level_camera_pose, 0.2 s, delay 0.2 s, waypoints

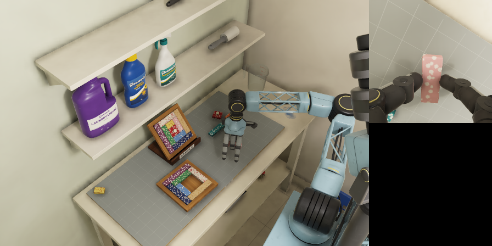R 214 1401 1245, 2 100 0, -27 0 -96, 23, tips 0 -23 176, 30 102 173, 0 23 178, -30 101 174. Base. Camera 1494, -2 71 70, 100 3 0
R554850561502600500473500404023t500500500i500500500m500500500r500500500 B500500500

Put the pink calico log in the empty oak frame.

R534850544503600498512497401008t500511496i500497501m500484494r500495502 B501500500
